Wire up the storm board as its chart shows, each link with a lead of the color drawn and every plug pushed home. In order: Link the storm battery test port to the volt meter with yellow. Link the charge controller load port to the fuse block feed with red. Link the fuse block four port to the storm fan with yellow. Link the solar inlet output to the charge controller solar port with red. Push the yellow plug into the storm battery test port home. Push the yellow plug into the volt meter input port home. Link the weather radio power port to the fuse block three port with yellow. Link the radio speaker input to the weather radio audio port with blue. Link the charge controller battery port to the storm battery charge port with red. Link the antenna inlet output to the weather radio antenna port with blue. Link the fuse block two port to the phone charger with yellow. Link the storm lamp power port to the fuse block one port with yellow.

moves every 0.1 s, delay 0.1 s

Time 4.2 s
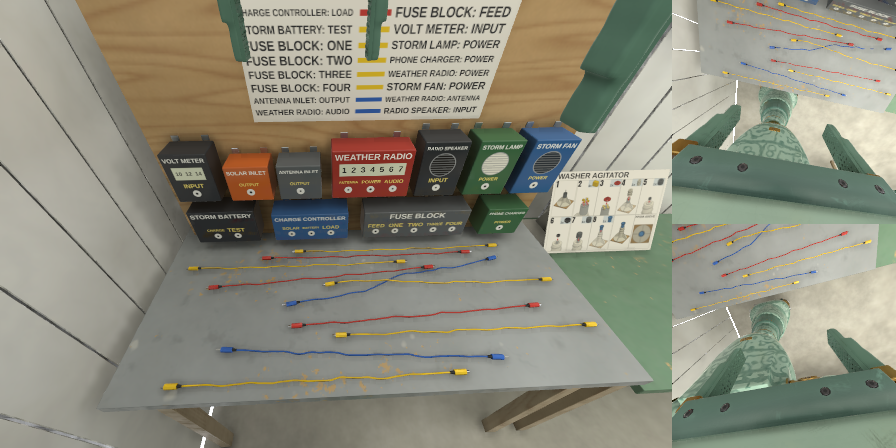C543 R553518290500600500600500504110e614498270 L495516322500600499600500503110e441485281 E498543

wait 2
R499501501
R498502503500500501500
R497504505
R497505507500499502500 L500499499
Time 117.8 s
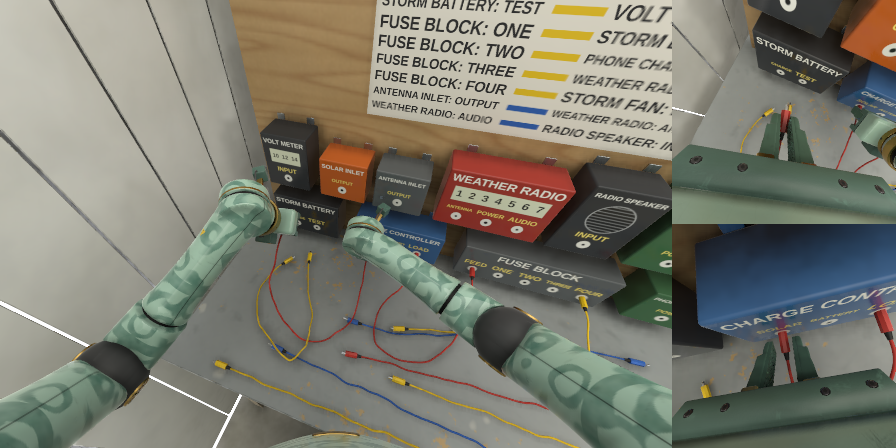C548 R525650365519582554594500467023e564599281 L472619354509582556599500483011e424604273 E500547

R493482475 L501499500
R495483468500502500500 L503498501
R502487464500506500500e503516478 L507496504500502500500
R511492462500510499500e503517475 L512494508500503500500
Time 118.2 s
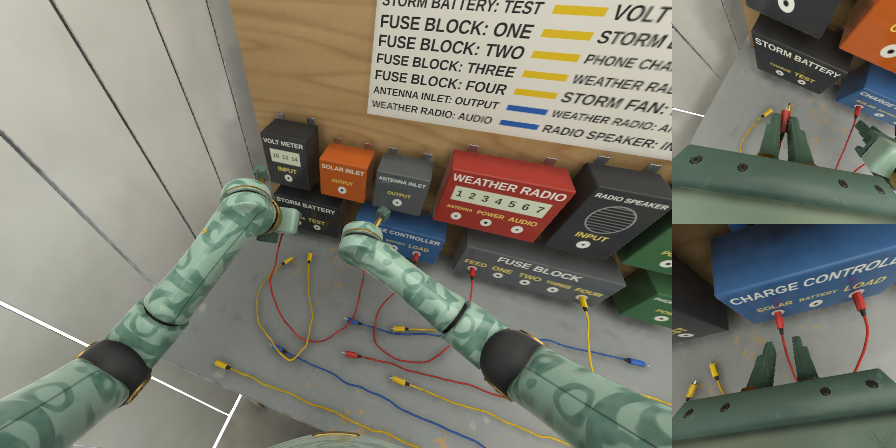C548 R523643352520582554593501464023e566606274 L474618355510582556598500482011e425603274 E500547

R523497463500514499500 L517492512501504500500
R532500463499517500500 L521489515501505500500
R538502463499519500500 L523487517500506500500
R539504464500520499500 L525488517500507500500
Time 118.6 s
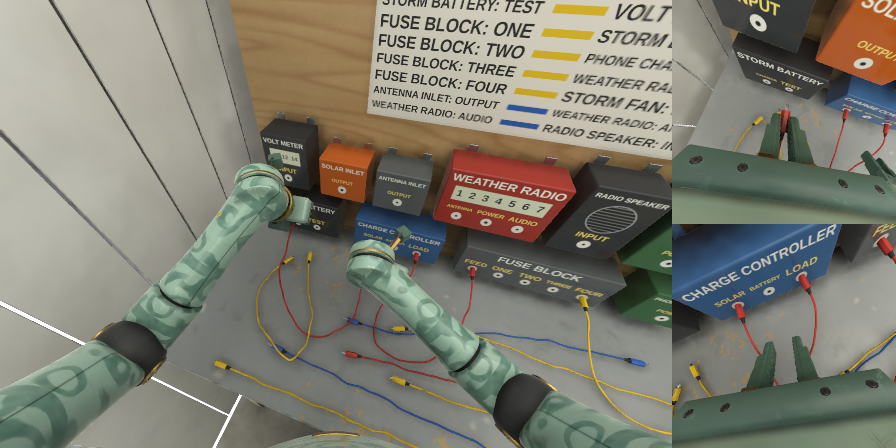C548 R536643336531582547583501444023e568613259 L482614361514582555597500475011e431599281 E500547

R536504467500519498500e503510468 L523489515501506500500
R531503471500516499500 L519490513501505500500
R523502479500512499500 L513492510500504499500
R515501486500508499500 L508495506
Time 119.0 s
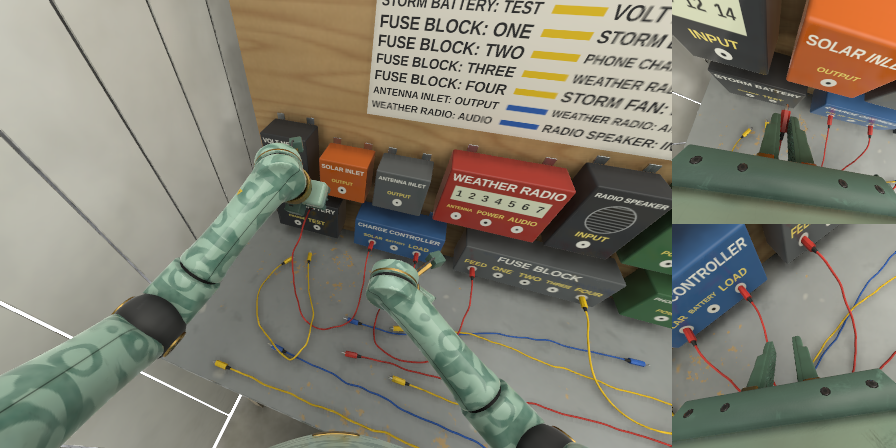C548 R549644325542582539568501426023e569616247 L490610367518582554595500468011e436594287 E500547

R507500493 L504497503
hold
R501500500500501500500
R500500500
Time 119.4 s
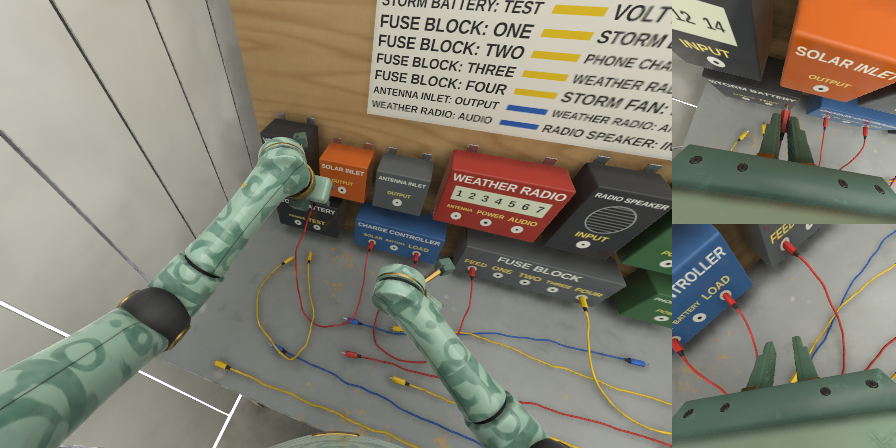C548 R551644323543582537565500424023e569617246 L491610368519582554595500468011e437593288 E500547

hold
hold
L505500499500501500500
L511501500499501501500
L520502501
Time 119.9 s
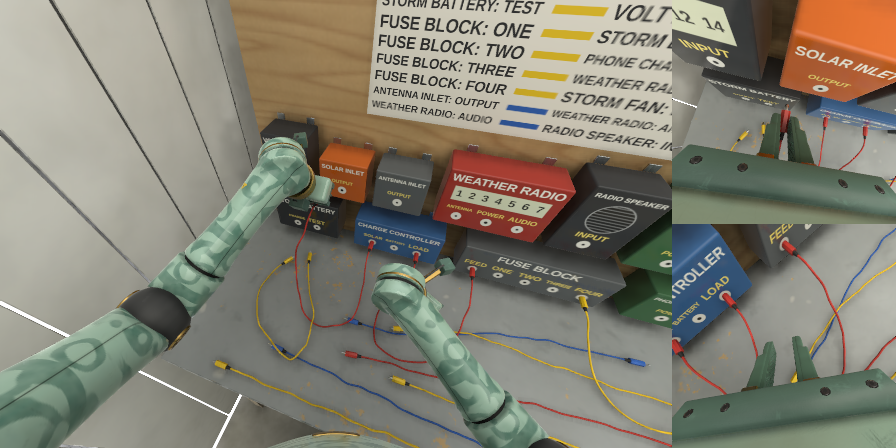C548 R551644323543582537565500424023e569617246 L493610368519582554594500467011e439593288 E500547

L525502502498500501500
L524502503
L518501505499500500500
L511501507
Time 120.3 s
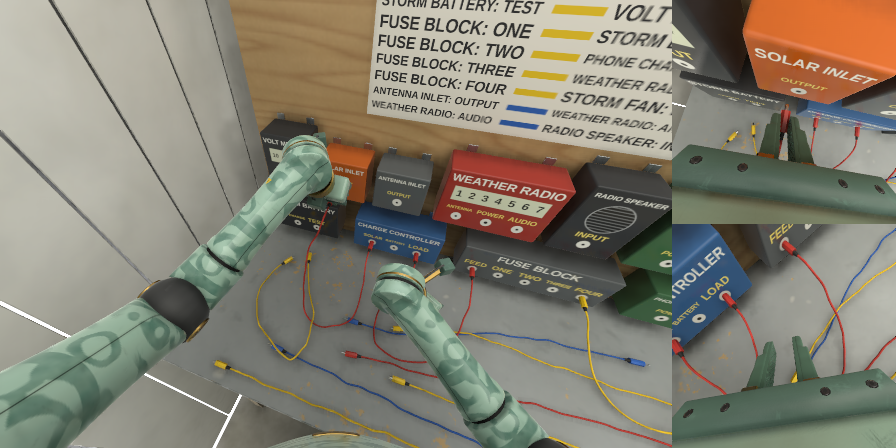C548 R550644323543582537565500424023e568617246 L502611369518584552594501467011e447590291 E500547

L506499509500501500500
L503499509
L503499509500500500500
L503499508
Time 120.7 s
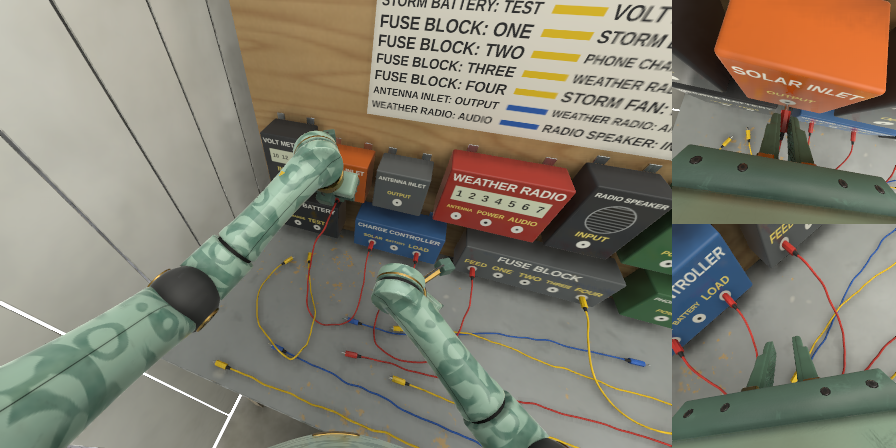C548 R550644323543582537565500424023e569617246 L505611373518584551594500466011e449586293 E500547

L504499509
L504499509
L504499509
hold
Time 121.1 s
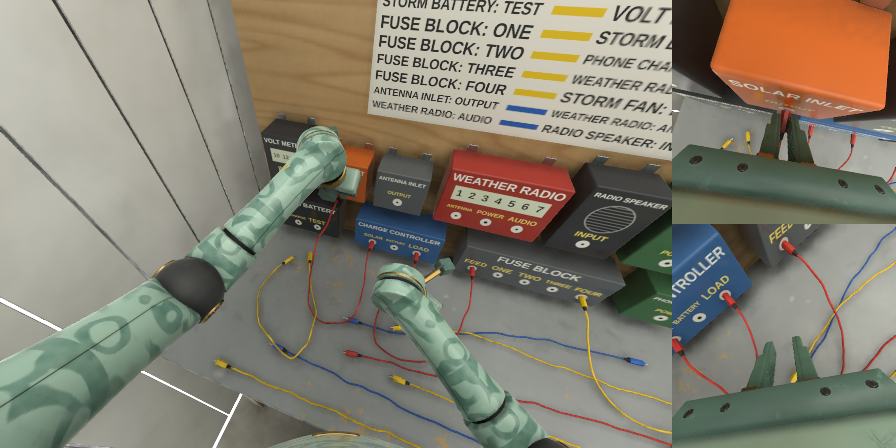C547 R551644323543582537565500424023e569617246 L506611375517585550594501466011e451584295 E500547

hold
L503500506
hold
hold
L501500502
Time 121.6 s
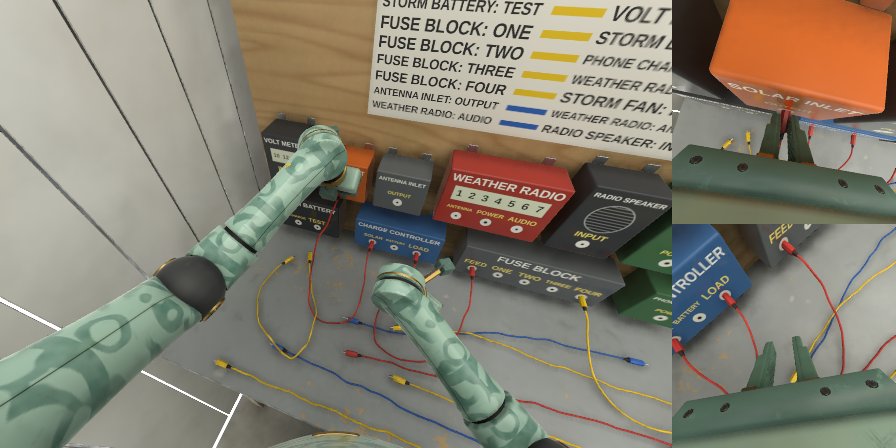C547 R551644323544582537565500424023e569617246 L506611376517585550594501466011e452584295 E500547

L500500498
L500500497
hold
hold
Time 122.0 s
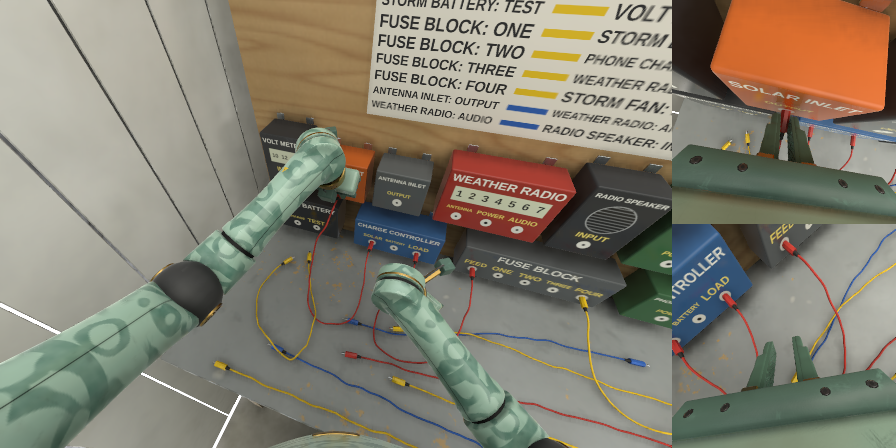C548 R551644323543582537565500424023e569617245 L505611374518584552594500467011e450586293 E500547

hold
L500499499500500500500
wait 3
L500499499500500500512
hold
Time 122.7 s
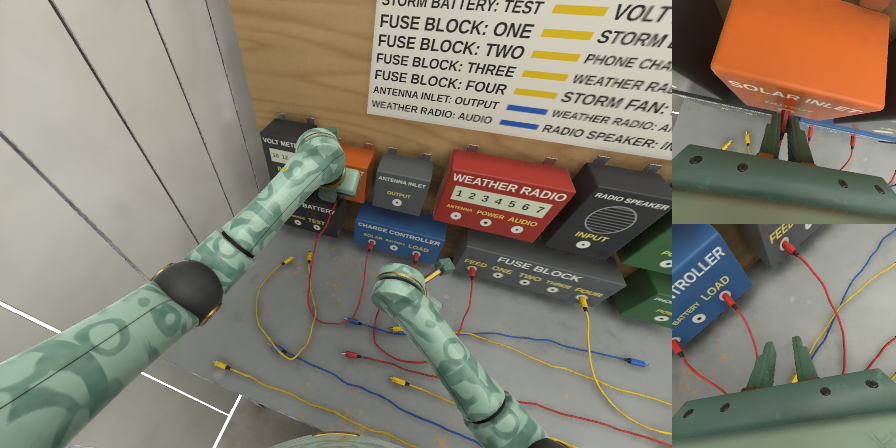C548 R550644323543582537565500424023e569617245 L505611375518584552594501467020e450586294 E500547

hold
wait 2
L499498497
L498495494
L496491491
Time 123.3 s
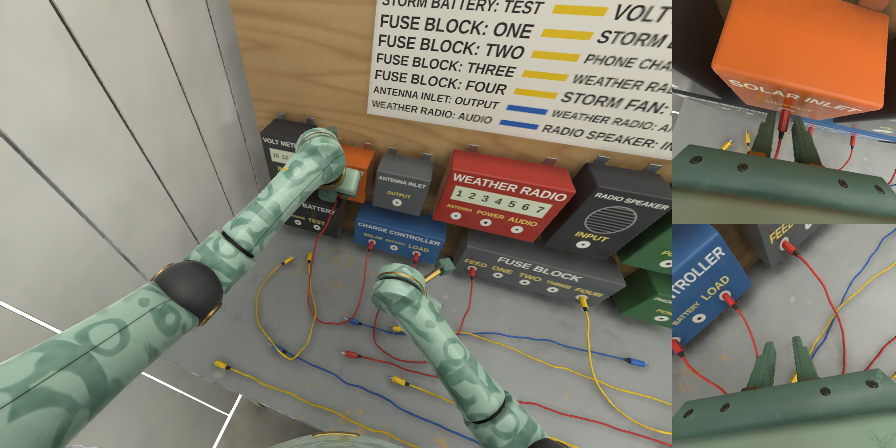C548 R550644323543582537565500424023e568617246 L505610374518584552594501467023e450586293 E500547

L495487487
L493484481
L490483476499501500500
L486489478499503500500
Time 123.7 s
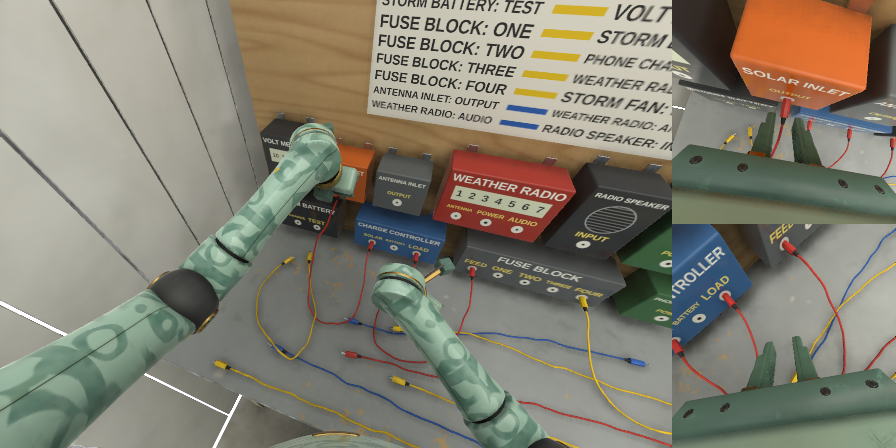C548 R550644323543582537565500424023e569617246 L502605367518583552594500467023e447590290 E500547

L481497484500505500503
L476507496500508500500
L472516508500511500500
L469523517501513499500
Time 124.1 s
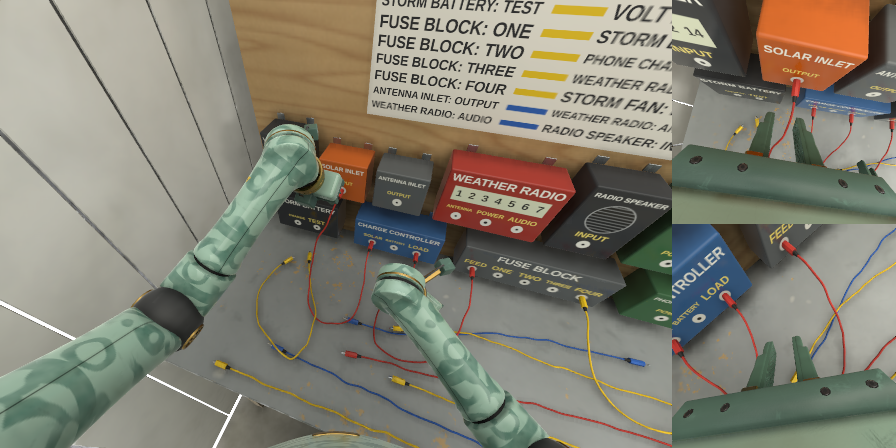C548 R550644323543582537565500424023e569617246 L494605363523583550591500458026e437594288 E500547

L467526522501514499500
L469530522501513499500
L472533520501510499504
L477539516501507499500
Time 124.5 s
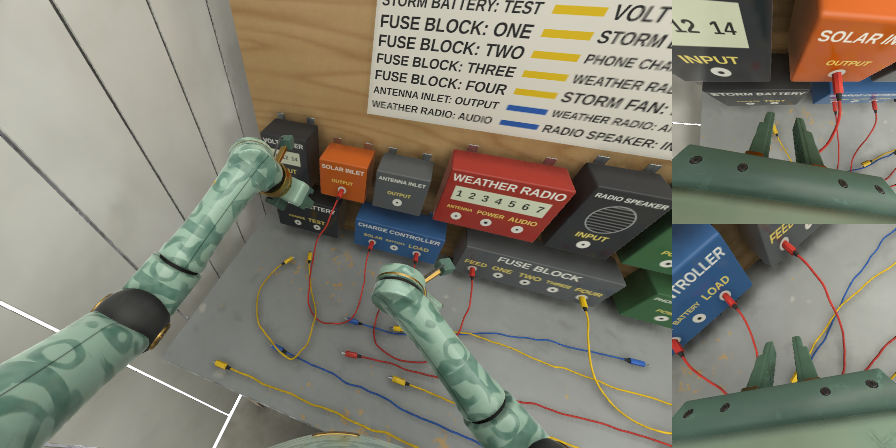C548 R551644323543582537565500424023e569617246 L481617372534582545581500441027e428593287 E500547

L482543512
L486546508500500500500
L491546505500497500500
L499543498501494500500
